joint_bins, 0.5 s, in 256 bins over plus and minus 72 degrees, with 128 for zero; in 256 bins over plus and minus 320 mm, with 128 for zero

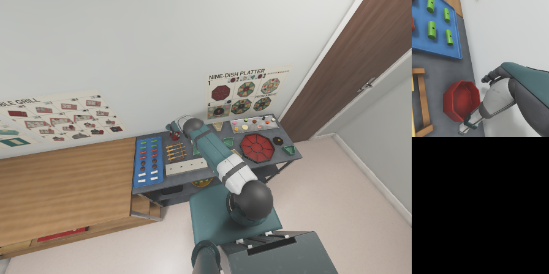R joints -23 86 53 2 -23, 722 284 66, 16 -19 -97, 75 66 0, 68, tips 15 -10 124, 15 102 125, 6 44 74. Torso joints 865. Base. Camera 10 159 985, 55 -11 -83, -20 -98 0

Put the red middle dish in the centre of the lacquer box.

128 135 120 129 128 182 128 128 128 128 128 128 128 128 128 128 128 128 128
